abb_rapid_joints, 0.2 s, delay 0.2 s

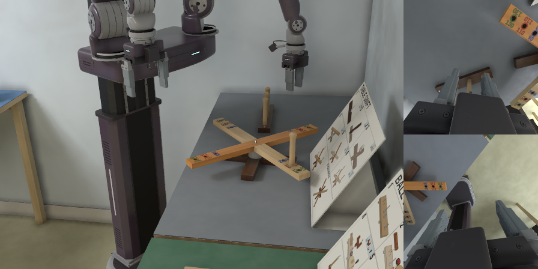R joints 16 0 16 135 0 28 -10, 291 -251 337, 0 0 -100, -10 -99 0, 94. L joints 39 16 60 83 2 20 -41, 321 400 174, 1 -1 -100, 0 -100 1, 44. Torso joints 859. Base. Camera 1244 -1006 739, -65 64 -41, 72 70 -4
T_ROB_R: MoveAbsJ [15.5,0.4,16.4,135.2,0.3,27.8,-9.8], vmax, fine, tool0;
T_ROB_R: g_MoveTo 94.0;
T_ROB_L: MoveAbsJ [39.3,15.8,60.3,83.4,1.7,20.3,-41.1], vmax, fine, tool0;
T_ROB_L: g_MoveTo 44.4;
Set_torso [858.9];
Set_base [0.0,0.0,0.0];

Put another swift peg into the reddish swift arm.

T_ROB_R: MoveAbsJ [15.4,0.3,16.4,135.3,0.1,27.8,-9.5], vmax, fine, tool0;
T_ROB_L: MoveAbsJ [41.5,16.5,60.2,82.9,-0.4,20.0,-41.2], vmax, fine, tool0;
